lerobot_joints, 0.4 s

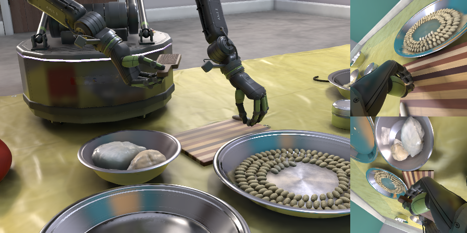R joints 30 0 -79 49 59 -10 152, 433 175 226, 43 90 -3, -1 -3 -100, 7, tips 15 32 125, 21 54 125, 4 53 125, -12 54 121, -27 55 109. L joints 6 23 -23 37 -32 -23 98, 346 437 48, 1 1 -100, -71 -70 -1, 7, tips 16 -36 124, 22 -59 125, 4 -58 125, -13 -59 121, -28 -61 110. Torso joints 7. Camera 1463 89 490, -93 11 -35, 13 99 -3
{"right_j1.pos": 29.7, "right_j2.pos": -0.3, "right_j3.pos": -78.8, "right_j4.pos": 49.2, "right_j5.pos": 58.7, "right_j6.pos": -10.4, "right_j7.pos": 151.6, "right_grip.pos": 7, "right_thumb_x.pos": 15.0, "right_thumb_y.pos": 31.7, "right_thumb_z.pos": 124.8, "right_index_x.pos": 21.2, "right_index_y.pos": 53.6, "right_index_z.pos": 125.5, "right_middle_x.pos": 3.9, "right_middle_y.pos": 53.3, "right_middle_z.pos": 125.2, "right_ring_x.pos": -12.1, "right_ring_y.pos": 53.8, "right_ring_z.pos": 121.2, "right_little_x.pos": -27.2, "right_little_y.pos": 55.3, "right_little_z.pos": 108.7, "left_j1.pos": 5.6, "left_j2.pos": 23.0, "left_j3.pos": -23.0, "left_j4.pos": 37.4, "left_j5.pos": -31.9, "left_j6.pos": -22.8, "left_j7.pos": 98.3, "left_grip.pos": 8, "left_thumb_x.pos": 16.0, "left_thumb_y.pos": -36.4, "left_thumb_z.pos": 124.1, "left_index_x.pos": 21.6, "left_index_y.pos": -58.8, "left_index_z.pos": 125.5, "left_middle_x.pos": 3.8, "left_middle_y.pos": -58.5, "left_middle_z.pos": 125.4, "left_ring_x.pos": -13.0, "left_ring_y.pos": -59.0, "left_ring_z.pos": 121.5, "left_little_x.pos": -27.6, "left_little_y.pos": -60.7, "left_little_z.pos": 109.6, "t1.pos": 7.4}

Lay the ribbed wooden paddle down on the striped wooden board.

{"right_j1.pos": 29.9, "right_j2.pos": -0.4, "right_j3.pos": -79.3, "right_j4.pos": 48.9, "right_j5.pos": 59.5, "right_j6.pos": -10.1, "right_j7.pos": 151.3, "right_grip.pos": 0, "right_thumb_x.pos": 13.6, "right_thumb_y.pos": 50.9, "right_thumb_z.pos": 118.7, "right_index_x.pos": 20.8, "right_index_y.pos": 46.8, "right_index_z.pos": 123.0, "right_middle_x.pos": 4.9, "right_middle_y.pos": 44.6, "right_middle_z.pos": 120.7, "right_ring_x.pos": -12.4, "right_ring_y.pos": 51.0, "right_ring_z.pos": 120.0, "right_little_x.pos": -27.2, "right_little_y.pos": 55.4, "right_little_z.pos": 108.7, "left_j1.pos": -3.9, "left_j2.pos": 32.8, "left_j3.pos": -24.7, "left_j4.pos": 64.4, "left_j5.pos": -15.1, "left_j6.pos": -37.4, "left_j7.pos": 88.4, "left_grip.pos": 8, "left_thumb_x.pos": 16.1, "left_thumb_y.pos": -36.2, "left_thumb_z.pos": 124.2, "left_index_x.pos": 21.6, "left_index_y.pos": -58.5, "left_index_z.pos": 125.6, "left_middle_x.pos": 3.8, "left_middle_y.pos": -58.4, "left_middle_z.pos": 125.4, "left_ring_x.pos": -13.0, "left_ring_y.pos": -59.1, "left_ring_z.pos": 121.4, "left_little_x.pos": -27.5, "left_little_y.pos": -60.8, "left_little_z.pos": 109.6, "t1.pos": 8.4}
